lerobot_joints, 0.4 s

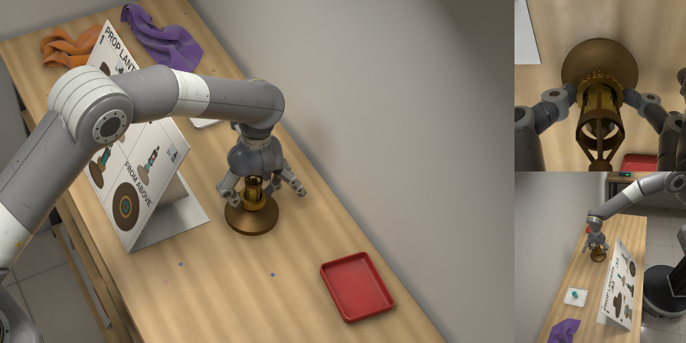R joints -1 45 -1 82 -16 62 0, 700 0 70, 0 -1 -100, 96 -29 1, 51, tips 0 -38 176, 30 97 176, 0 36 177, -30 101 174. Torso joints 766. Camera -29 -766 1414, 44 46 -77, 75 -66 4
{"j1.pos": -1.0, "j2.pos": 44.7, "j3.pos": -1.2, "j4.pos": 82.0, "j5.pos": -16.1, "j6.pos": 62.2, "j7.pos": -0.4, "grip.pos": 33, "thumb_x.pos": 0.0, "thumb_y.pos": -38.4, "thumb_z.pos": 175.6, "index_x.pos": 30.3, "index_y.pos": 97.1, "index_z.pos": 175.6, "middle_x.pos": 0.0, "middle_y.pos": 35.7, "middle_z.pos": 177.4, "ring_x.pos": -30.3, "ring_y.pos": 100.8, "ring_z.pos": 174.2, "t1.pos": 766.5}

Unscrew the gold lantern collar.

{"j1.pos": 6.7, "j2.pos": 45.2, "j3.pos": 10.2, "j4.pos": 81.7, "j5.pos": -25.8, "j6.pos": 63.0, "j7.pos": -45.4, "grip.pos": 24, "thumb_x.pos": 0.0, "thumb_y.pos": -15.4, "thumb_z.pos": 169.8, "index_x.pos": 30.3, "index_y.pos": 95.3, "index_z.pos": 175.6, "middle_x.pos": 0.0, "middle_y.pos": 4.4, "middle_z.pos": 167.4, "ring_x.pos": -30.3, "ring_y.pos": 100.3, "ring_z.pos": 174.5, "t1.pos": 766.4}
